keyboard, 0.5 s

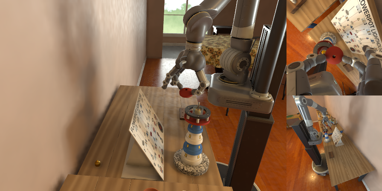R 186 367 814, -3 100 3, -72 -4 70, 46, tips 0 -36 159, 30 95 176, 0 33 161, -30 95 176. Base. Camera 759, 0 43 90, 100 -1 0

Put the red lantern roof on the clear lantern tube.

> d53 f28 s6 q2 x15
